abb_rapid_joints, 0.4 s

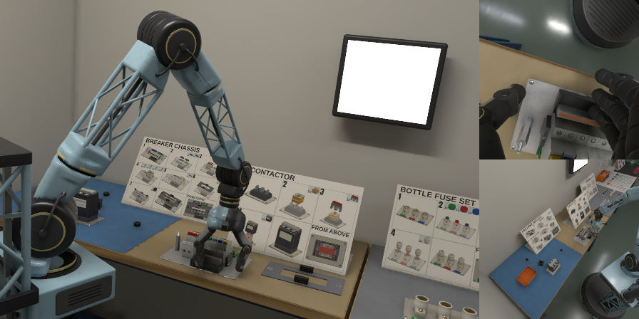R joints 31 26 24 123 -21 41 -118, 553 -108 47, -11 -3 -99, -59 81 4, 95, tips 0 -60 176, 30 58 178, 0 58 179, -30 59 178. Torso joints 488. Base. Camera -426 -976 680, 74 63 -23, 66 -74 11
MoveAbsJ [31.2,26.1,24.2,122.8,-20.6,40.8,-118.4], vmax, fine, tool0;
g_MoveTo 95.4;
Set_thumb [0.0,-60.3,176.0];
Set_index [30.3,57.7,178.3];
Set_middle [0.0,58.4,178.5];
Set_ring [-30.3,59.1,178.4];
Set_torso [488.4];
Set_base [0.0,0.0,0.0];

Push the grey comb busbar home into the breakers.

MoveAbsJ [30.3,27.0,24.1,121.3,-20.9,41.5,-117.7], vmax, fine, tool0;
g_MoveTo 96.1;
Set_thumb [0.0,-60.9,176.0];
Set_index [30.3,58.1,178.3];
Set_middle [0.0,58.6,178.5];
Set_ring [-30.3,59.3,178.5];
